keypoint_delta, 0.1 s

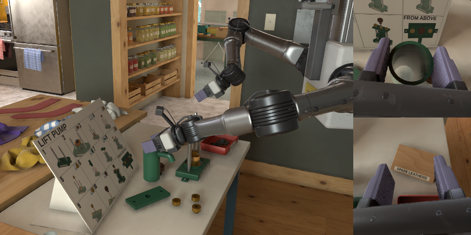R 118 404 1435, -73 62 29, 37 0 93, 57. L -74 473 1060, -82 46 34, 39 0 92, 58. Base. Camera 617, 1 33 94, 100 -3 0

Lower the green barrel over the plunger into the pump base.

R499500500 L512452504495499491503499509 B500500500
